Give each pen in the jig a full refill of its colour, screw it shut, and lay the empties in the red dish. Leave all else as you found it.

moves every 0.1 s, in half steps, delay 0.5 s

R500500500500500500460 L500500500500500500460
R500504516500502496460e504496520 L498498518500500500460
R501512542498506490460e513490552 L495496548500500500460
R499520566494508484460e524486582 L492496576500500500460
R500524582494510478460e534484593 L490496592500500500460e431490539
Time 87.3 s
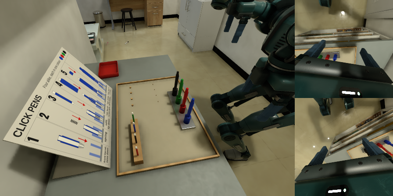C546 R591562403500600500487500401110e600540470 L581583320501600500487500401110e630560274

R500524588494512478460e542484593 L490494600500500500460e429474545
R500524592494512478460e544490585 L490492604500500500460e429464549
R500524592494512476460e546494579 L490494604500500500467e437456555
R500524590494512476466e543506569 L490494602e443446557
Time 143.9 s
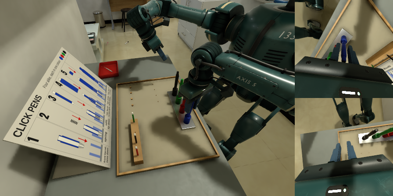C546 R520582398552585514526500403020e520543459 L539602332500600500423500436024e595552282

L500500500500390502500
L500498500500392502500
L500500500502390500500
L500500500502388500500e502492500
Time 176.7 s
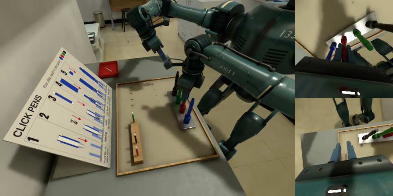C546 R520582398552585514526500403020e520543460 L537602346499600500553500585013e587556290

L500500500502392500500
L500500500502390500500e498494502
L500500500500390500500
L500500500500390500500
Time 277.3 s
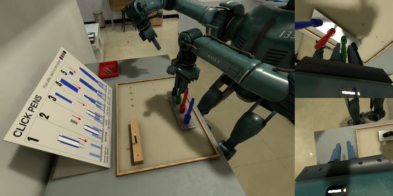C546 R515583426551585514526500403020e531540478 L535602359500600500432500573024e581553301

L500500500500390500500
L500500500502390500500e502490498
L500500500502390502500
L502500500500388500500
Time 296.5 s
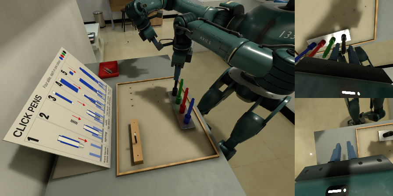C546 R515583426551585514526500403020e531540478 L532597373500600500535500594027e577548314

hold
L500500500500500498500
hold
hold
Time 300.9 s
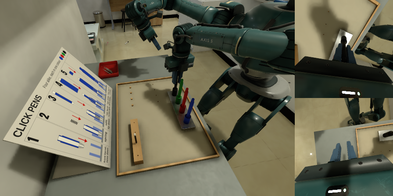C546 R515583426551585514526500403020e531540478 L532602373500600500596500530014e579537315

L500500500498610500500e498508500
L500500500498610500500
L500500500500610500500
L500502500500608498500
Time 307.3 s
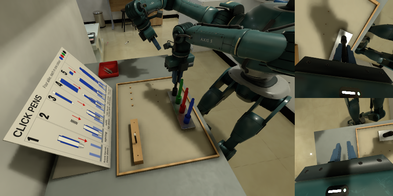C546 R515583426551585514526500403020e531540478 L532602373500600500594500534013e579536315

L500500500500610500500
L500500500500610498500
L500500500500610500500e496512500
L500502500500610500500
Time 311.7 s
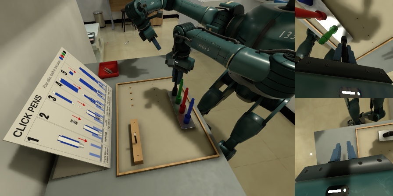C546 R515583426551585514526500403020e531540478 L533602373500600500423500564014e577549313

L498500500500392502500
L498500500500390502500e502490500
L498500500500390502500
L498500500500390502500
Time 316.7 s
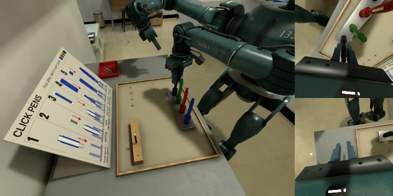C546 R515583426551585514526500403020e531540478 L532602373500600500417500445015e577547313

L500500502502392500500
L500500502500392500500
L500500502500390500500e504486500
L500500502502390502500
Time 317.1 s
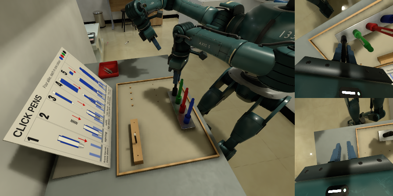C546 R515583426551585514526500403020e531540478 L532601373500600500470500405015e577545314

L500500502502392502500
L498500502502392500500e504484502
L498500502502390500500
L498500502500392502500
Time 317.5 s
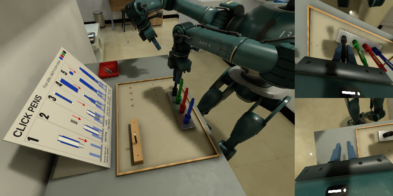C546 R515583426551585514526500403020e531540478 L532601373501600500539499408015e578543314

L500498502500398502500e504482504
L500488500502436502500
L500476498
L500478498500496500500
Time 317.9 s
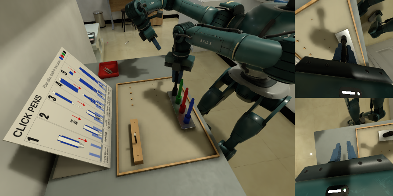C546 R515583426551585514526500403020e531540478 L533601373501600500594499466015e578539315

L500488500
L500494502
hold
hold
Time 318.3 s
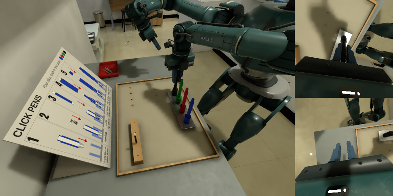C546 R515583426551585514526500403020e531540478 L532600374500600500595500533015e579536315

hold
L500470500
R502500494 L500442496500502500500
R507502468 L505428476500508500500
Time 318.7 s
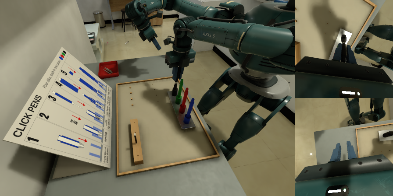C546 R515583426551585514526500403020e531540478 L532597373500600500594500535015e579534315

R511504438 L513432456500516500500
R516504412 L521454430500524500500e531476443
R518504400 L524482413500530498500
R520506394e470472423 L526496405500534498500
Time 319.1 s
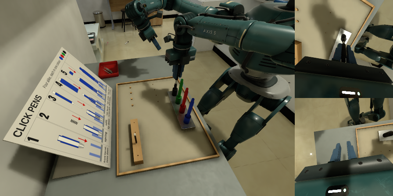C546 R515583425551585514526500403020e531540478 L532591373500600500594500534015e580532315

R520506394e474472417 L526500405500536500500
R520504394e476480412 L526498405498534500500
R520506394e480488412 L526498405498534498500
R520510402e486494416 L526500407498534498500
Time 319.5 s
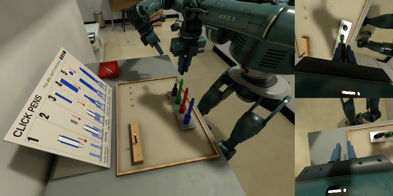C546 R518583411551585514526501403020e527537471 L536581362499600500598500520015e585527308

R522516414e490500424 L526500405500534500500
R519518448 L526498405500534500500
R514518480 L524498409498532500500
R508514498 L520500424498528498500
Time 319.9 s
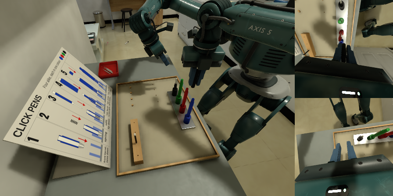C546 R522584388551585515526501403020e521532452 L542580341500600500600500494015e594529290

L517500444500520498500
L509500470500510500500
L502500490498504500500
hold
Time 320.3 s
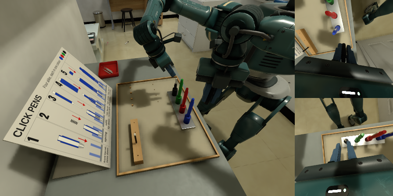C546 R527588373551585514526501403020e519531436 L548580320500600501595501468015e606533277

R500500500
R502504500
R514522504
R524540509
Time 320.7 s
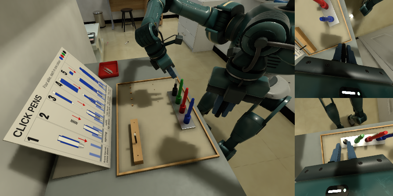C546 R528589372551585514526500403020e519532436 L551580310500600501590500457015e614536271

R526546511
R522540508
R514524504
hold
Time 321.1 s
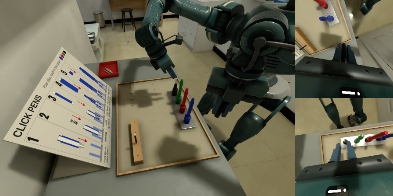C546 R528590373551585514526500403020e518532436 L551580310500600500590500456015e613535271

hold
hold
R500500500500500500486
hold
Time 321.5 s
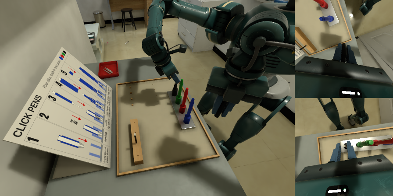C546 R533599375551585514526500403020e518536439 L550580310500600500590500456015e613535271

hold
hold
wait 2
R500482502e504486500
R500450502e510470506
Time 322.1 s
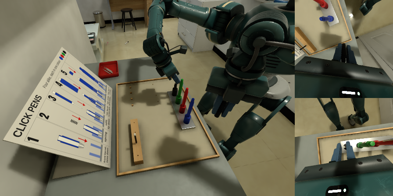C546 R533599375551585514526500403011e517536439 L550580310500600500590500456015e613535271

R498420502e512466506
R494400500e516460504
R474410503502506508500
R440444509506512520500
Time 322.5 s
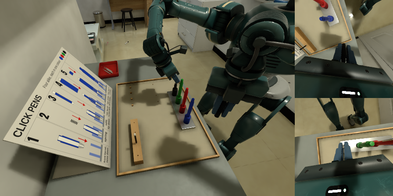C546 R534599374551585513526500403005e517536439 L550580310500600500590500456015e613535271

R416480520509516528500
R411502528509518532500
R415518536507520534500e508490524
R421528544507520534500e507494530
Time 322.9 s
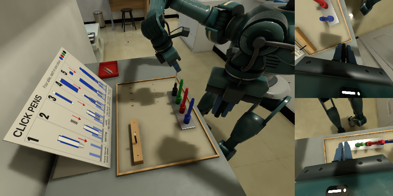C546 R532581375550585513525500403005e520529440 L550580310500600500590500456015e613535271

R423534550509518532500e505502532
R425538552509518532500e505504530
R425538552507520532500 L500500500
R425536552507518532500e499518528
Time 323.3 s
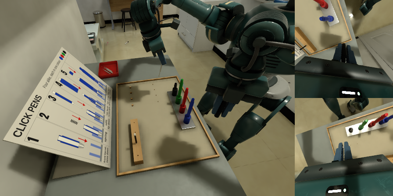C546 R515577379533593513511510401005e522525442 L550580310500600500590500456015e613535271

R425536554509518532500e497526528
R427534552509518534500e495532528
R425534552509520534500e495534526
R425534552507520532500e496528520
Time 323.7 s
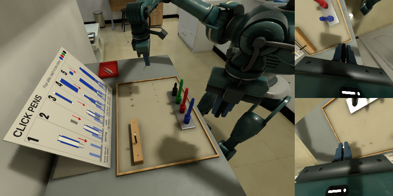C546 R498585390512598515493516402005e523525448 L550580310500600500590500456015e613535271

R425536554509518532500e496530518
R427534554509518532500e494532514
R427532554507518532500e496526512
R427532552507518532500e494534508
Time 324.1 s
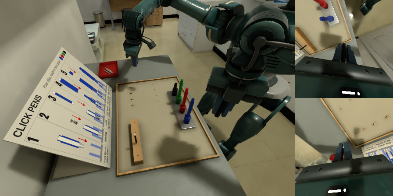C546 R482593401491597521475518405005e523530455 L550580310500600500590500456015e613535271

R427532554509518532500e492534502
R427532554509520532500
R429530551507518534500
R431530549507516532500e490538492
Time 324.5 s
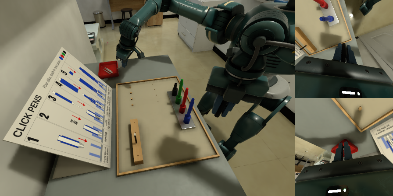C546 R465600413472592529457515411005e521537458 L550580310500600500590500456015e613535271

R445524541507514526500
R465518527504510518500
R480508512502504510500
R490504506500502504500
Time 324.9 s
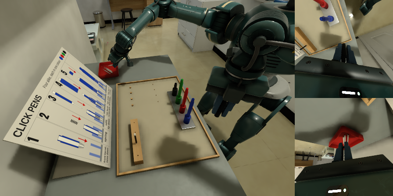C546 R449607425456581539442508419005e520543459 L550580310500600500590500456015e613535271

hold
hold
hold
R502518498
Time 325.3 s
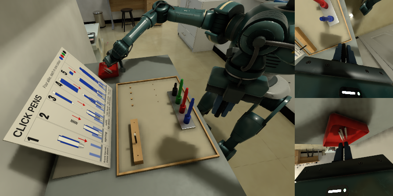C546 R439612433448571547434501425005e518549457 L550580310500600500590500456015e613535271

R502536498
R500542500
R500536500
R502520498
hold
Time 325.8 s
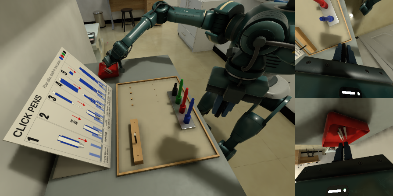C546 R438612433447571547433500425005e518549456 L550580310500600500590500456015e613535271

hold
R500500500
R500500500500500500514
R500500500500500500513
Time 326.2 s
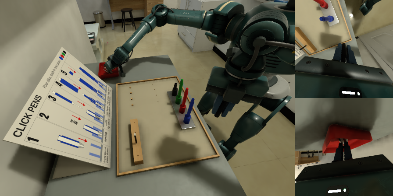C546 R438620433447571547433500426005e517553455 L550580310500600500590500456015e613535271

hold
hold
R500494500
R500468500
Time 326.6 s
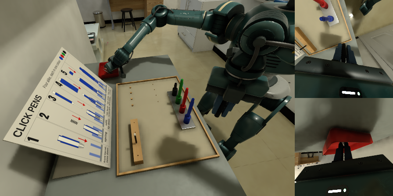C546 R438621433447571547433500426005e517553455 L550580310500600500590500456015e613535271

R502440494500498500500
R511434464500488496500
R523444432500478494500
R530462409502472492500
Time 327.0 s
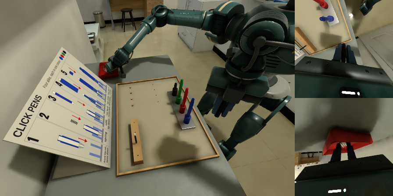C546 R438621433447571547433500426018e517553455 L550580310500600500590500456015e613535271

R534474401502468492500
R536480395500466492500
R538482395500464492500
R538482395500464492500e495480466
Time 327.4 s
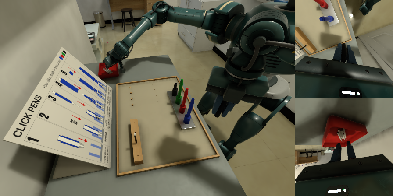C546 R439611430446571545436500423018e518549456 L550580310500600500590500456015e613535271

R538482395500466492500e495482460
R538482393500466490500e495484454
R540486395500464490500
R538486395500464492500
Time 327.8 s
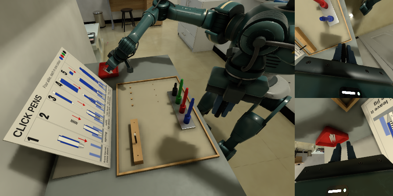C546 R447604408441574532456504410018e518545452 L550580310500600500590500456015e613535271

R540488393500464492500
R540490393500466492500
R540492395500466492500
R540492395500464490500
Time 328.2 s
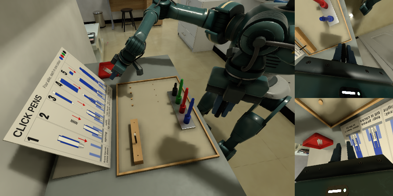C546 R455600385440578516482506402018e517541444 L550580310500600500590500456015e613535271

R540492393500464490500
R542494395498464492500
R542496395498464492500
R542496395500464492500
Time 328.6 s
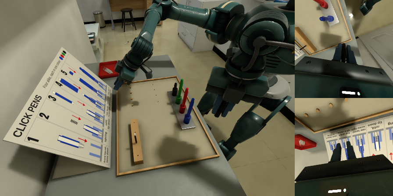C546 R464597362442582500510507401018e516539433 L550580310500600500590500456015e613535271

R542496395500464492500
R542496399500466494500
R538498409500470494500
R527498433498478496500
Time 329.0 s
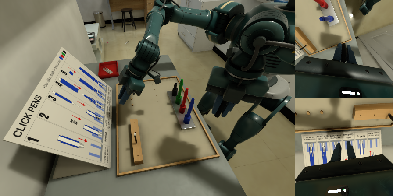C546 R473595339450586485536505407018e517540419 L550580310500600500590500456015e613535271

R515498464498488498500
R506498484500494498500
R502498494
hold
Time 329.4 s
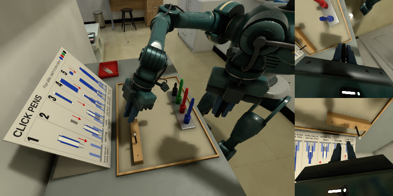C546 R482595316461588474560502420018e521543404 L550580310500600500590500456015e613535271

R500500500
hold
hold
R500520500
